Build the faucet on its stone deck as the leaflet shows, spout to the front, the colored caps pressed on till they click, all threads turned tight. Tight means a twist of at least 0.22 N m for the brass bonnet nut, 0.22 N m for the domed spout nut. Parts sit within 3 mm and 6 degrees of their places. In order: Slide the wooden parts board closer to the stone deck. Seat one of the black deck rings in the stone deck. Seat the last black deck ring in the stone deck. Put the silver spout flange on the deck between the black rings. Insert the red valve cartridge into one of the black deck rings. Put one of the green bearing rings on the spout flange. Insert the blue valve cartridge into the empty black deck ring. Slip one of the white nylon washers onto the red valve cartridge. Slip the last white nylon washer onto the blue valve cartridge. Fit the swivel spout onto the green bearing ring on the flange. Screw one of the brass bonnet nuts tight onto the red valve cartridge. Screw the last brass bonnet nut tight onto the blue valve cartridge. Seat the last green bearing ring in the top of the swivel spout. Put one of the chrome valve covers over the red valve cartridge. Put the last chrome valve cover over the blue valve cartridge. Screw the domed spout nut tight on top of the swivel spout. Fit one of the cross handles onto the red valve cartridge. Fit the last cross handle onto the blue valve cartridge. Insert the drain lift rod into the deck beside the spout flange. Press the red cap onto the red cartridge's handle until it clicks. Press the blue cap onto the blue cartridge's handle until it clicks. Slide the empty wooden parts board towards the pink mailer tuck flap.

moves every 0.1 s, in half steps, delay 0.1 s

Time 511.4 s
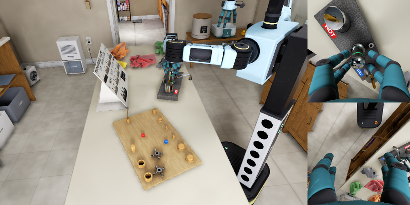C537 R608599584500600500430500429112t519434631i519566631m481566631r481434631e684551589 L518662546500600500421500561042t519529631i519471631m481471631r481529631e517594470

L497500500500372500500e501496504
L496500501500374500500
L496500501500374500500
L496498501500374500500
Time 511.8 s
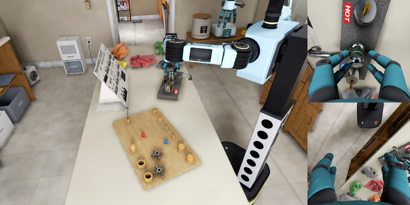C537 R608599584500600500430500429112t519434631i519566631m481566631r481434631e684551589 L517662546500600500400500496042t519529631i519471631m481471631r481529631e517594471

L494498500500372500500e501498504
L492498496500372500500
L491498495500372500500
L492498494500372500500e500496500
